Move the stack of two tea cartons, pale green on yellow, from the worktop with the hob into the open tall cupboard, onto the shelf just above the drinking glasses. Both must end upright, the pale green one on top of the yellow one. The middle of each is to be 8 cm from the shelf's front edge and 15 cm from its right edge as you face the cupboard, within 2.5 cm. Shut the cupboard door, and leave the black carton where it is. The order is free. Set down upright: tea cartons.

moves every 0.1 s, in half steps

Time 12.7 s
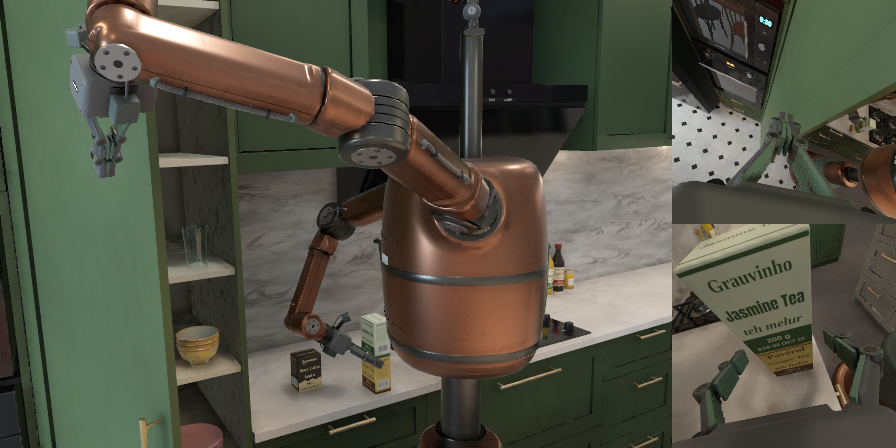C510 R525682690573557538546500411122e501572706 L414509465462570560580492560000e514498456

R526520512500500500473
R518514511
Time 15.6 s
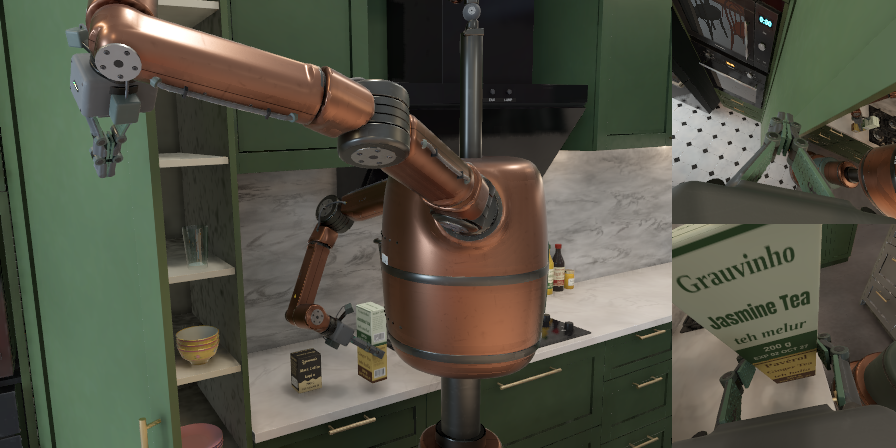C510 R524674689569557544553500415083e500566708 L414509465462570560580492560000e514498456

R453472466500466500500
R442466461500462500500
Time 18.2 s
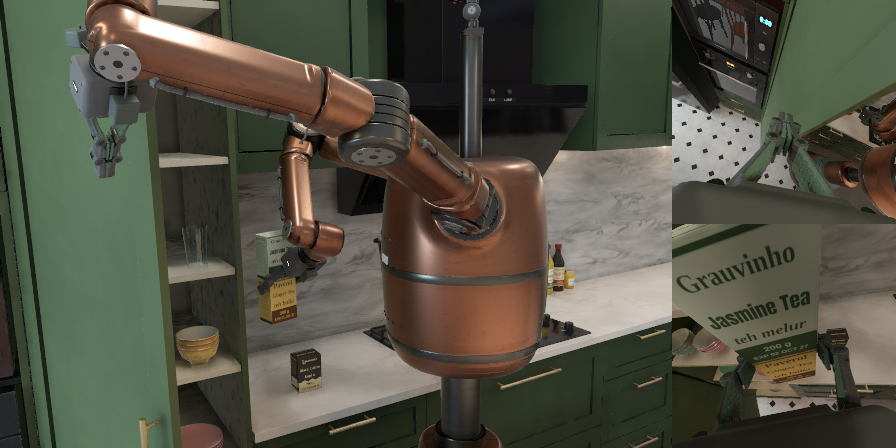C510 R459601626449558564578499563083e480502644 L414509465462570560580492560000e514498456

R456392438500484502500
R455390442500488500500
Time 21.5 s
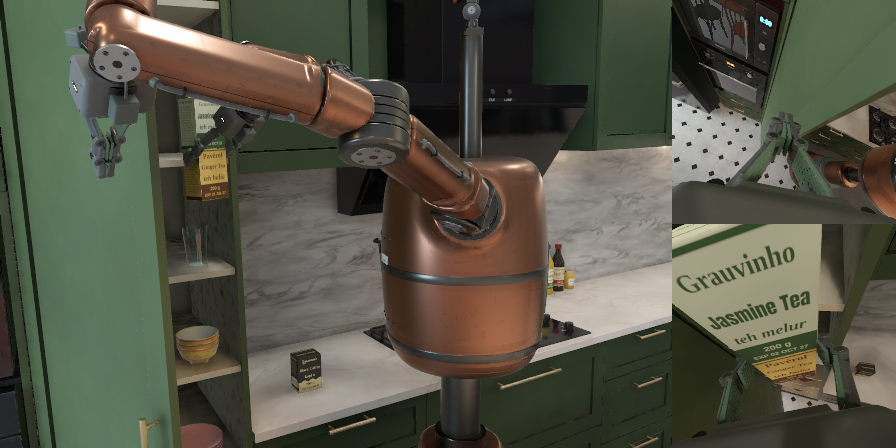C510 R422512597437558551563499578083e501468642 L414509465462570560580492560000e514498456

R476416496500498502500
R469400501500496502500
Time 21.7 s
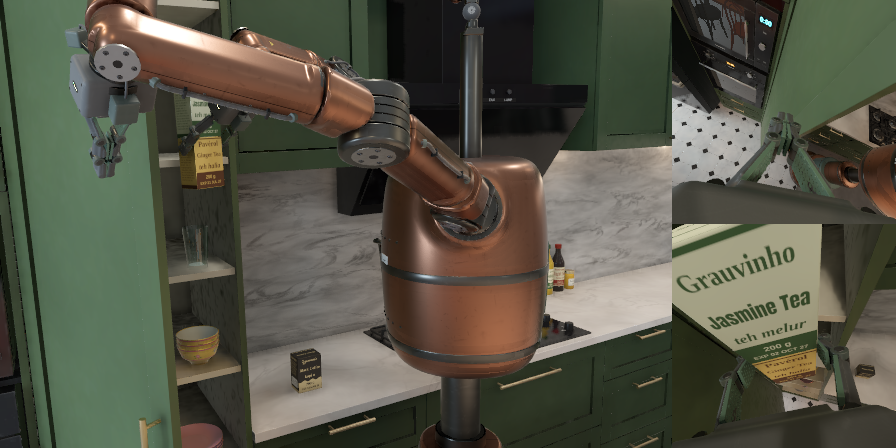C510 R420504596436558551562499578083e502467640 L414509465462570560580492560000e514498456

R461390509
R451390523
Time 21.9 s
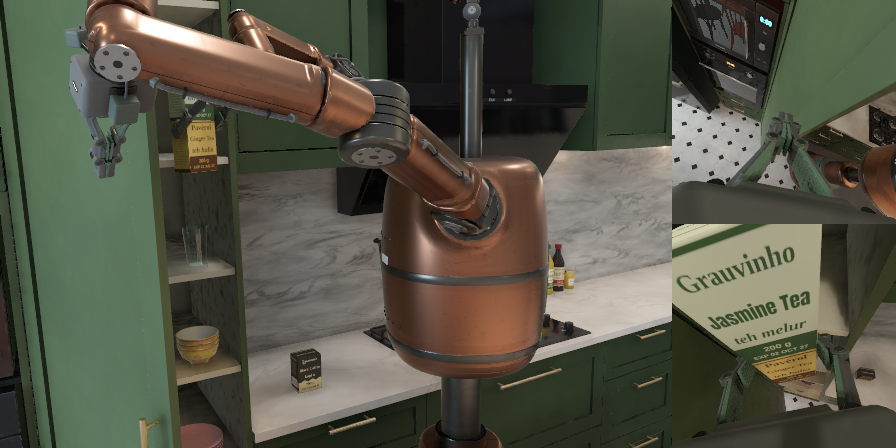C510 R417496596436558550562499579083e504466638 L414509465462570560580492560000e514498456

R443400540
R435422556
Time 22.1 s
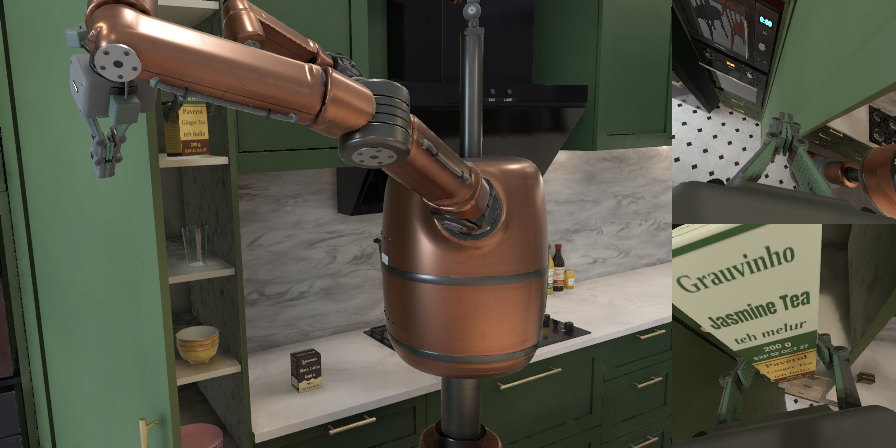C510 R411485600436558550561499579083e504466635 L414509465462570560580492560000e514498456

R431444570501502504500
R436468575501504502500
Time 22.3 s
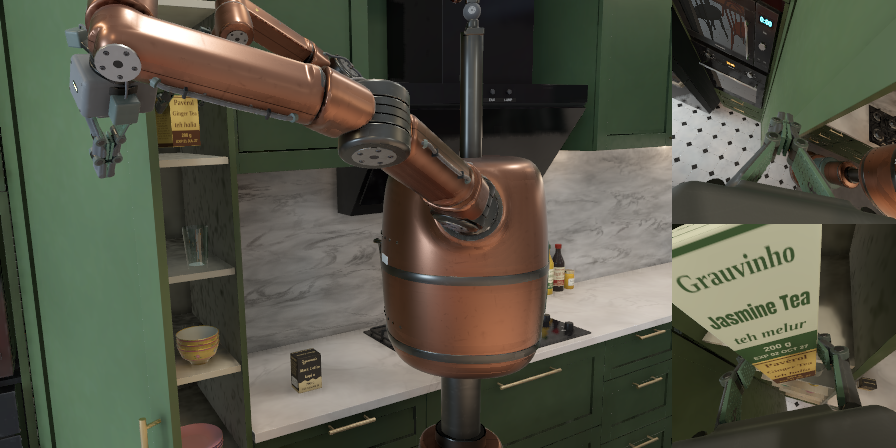C510 R404481607436558551562500578083e503467635 L414509465462570560580492560000e514498456

R443482575501506502500
R450492568
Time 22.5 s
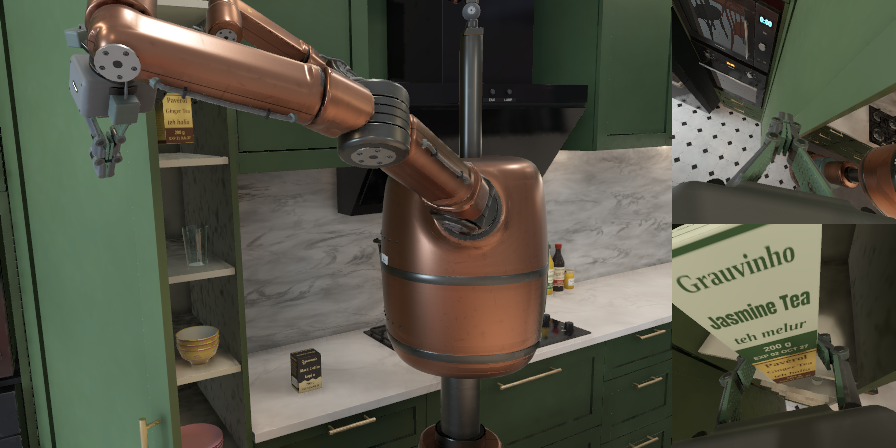C510 R399479614437558552563500577083e502469635 L414509465462570560580492560000e514498456

R458496562501504502500
R465500557
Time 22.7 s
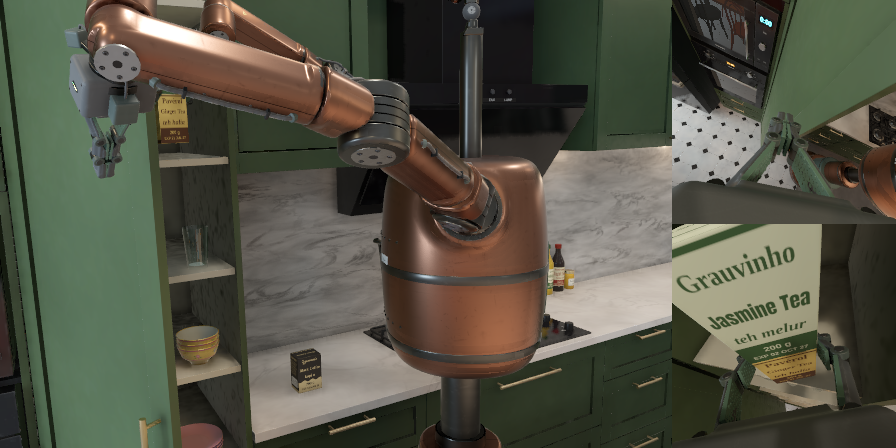C510 R395479619437557553564500577083e500470636 L414509465462570560580492560000e514498456

R471502553500504502500
R474510549
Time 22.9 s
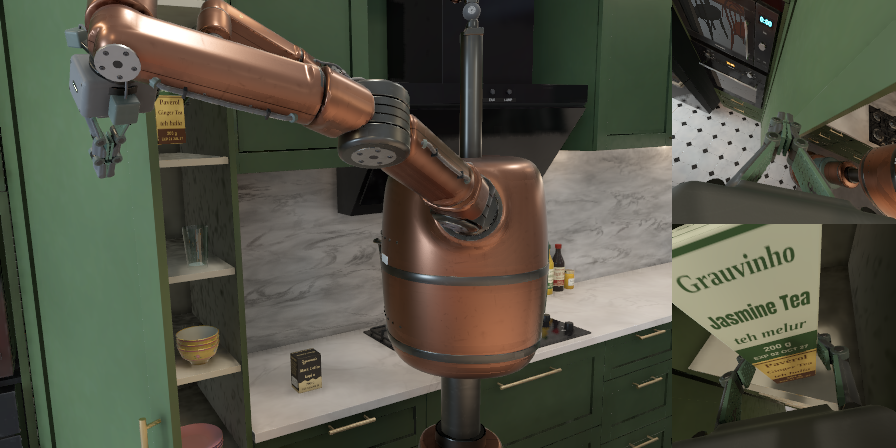C510 R392480624438557553565500576083e499471638 L414509465462570560580492560000e514498456

R477514542
R482522531
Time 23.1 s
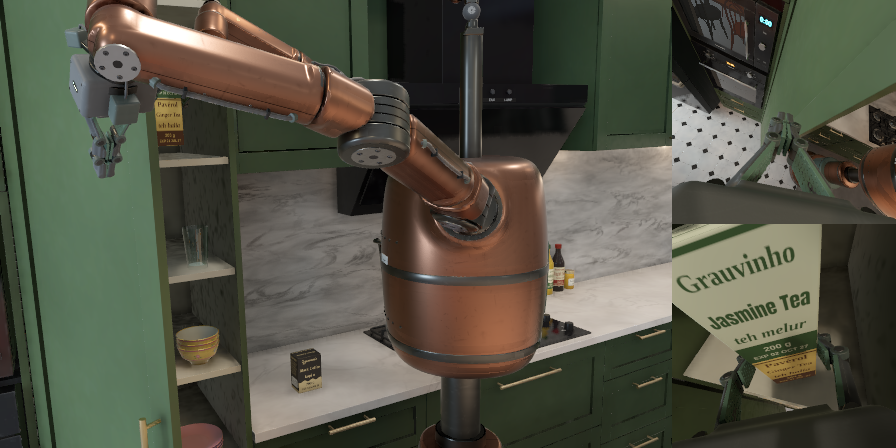C510 R390482628438557553565500576083e498472640 L414509465462570560580492560000e514498456

R488526522500502500500
R495526513
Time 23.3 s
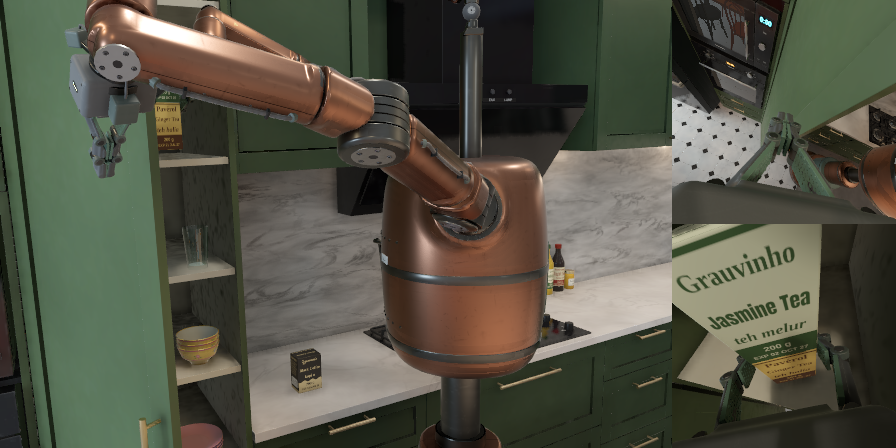C510 R389484629438557554566500575083e497473642 L414509465462570560580492560000e514498456

R500524508
R501522504
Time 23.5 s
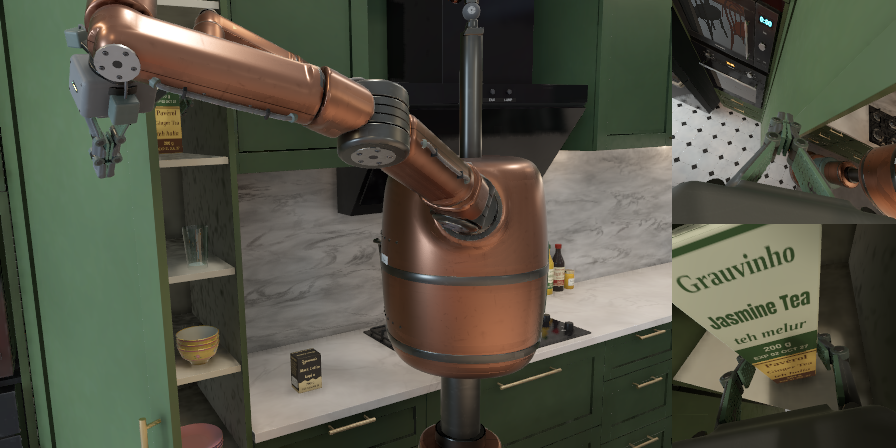C510 R388486630438557554566500575083e496473643 L414509465462570560580492560000e514498456

R501520504
R501516502
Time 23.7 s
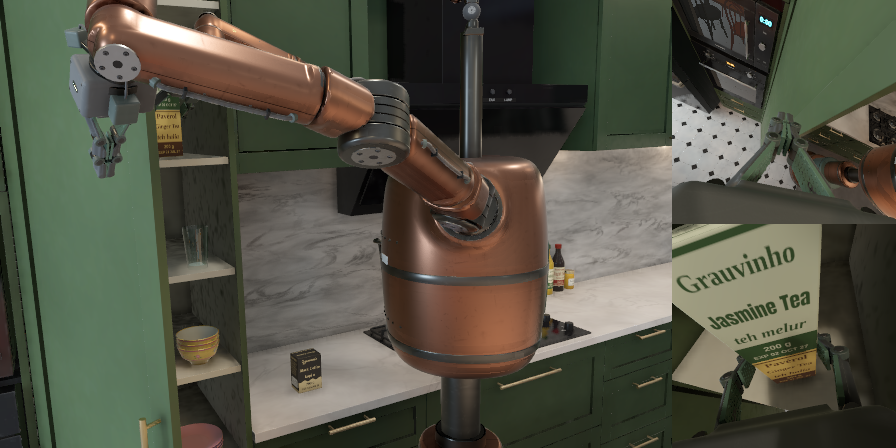C510 R388489630438557554566500575083e496474645 L414509465462570560580492560000e514498456

R502512500
R502506500
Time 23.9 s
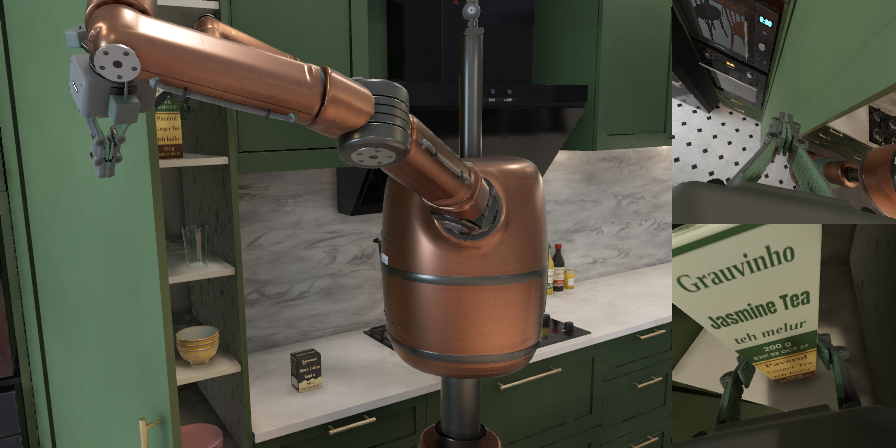C510 R388490630438557554566500575083e496474645 L414509465462570560580492560000e514498456

hold
hold
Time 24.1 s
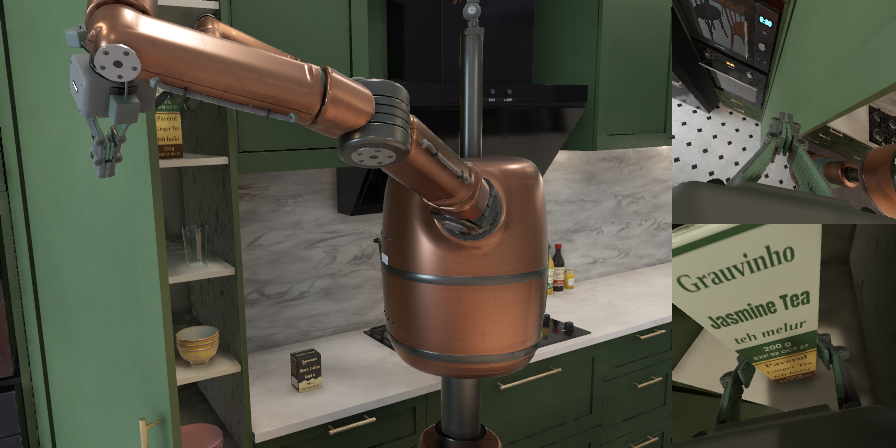C510 R388490630438557554566500575083e496474646 L414509465462570560580492560000e514498456

R502502500500500498531
hold
